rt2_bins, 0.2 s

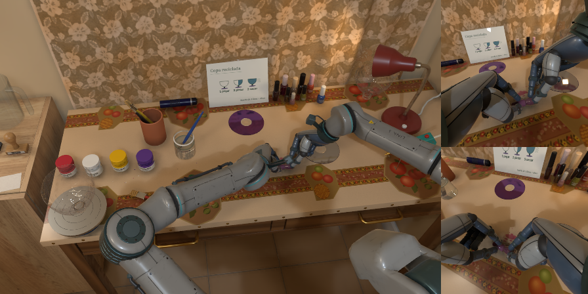R 590 4 784, -45 48 -76, 89 14 -44, 0, tips 14 37 122, 19 52 120, 6 34 78, -8 29 71, -17 31 63. L 579 48 782, 12 -53 -84, -99 -16 -4, 0, tips 15 -38 122, 22 -57 121, 7 -34 78, -8 -30 71, -17 -31 63. Camera -84 227 1654, 65 -1 -76, -4 -100 -2

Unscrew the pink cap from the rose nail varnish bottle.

0 128 128 127 128 128 128 255 128 128 128 129 129 129 128 128 128 128 128 128 128 128 128 128 125 129 128 128 128 255 128 128 128 128 128 128 128 128 128 128 128 128 128 128 128
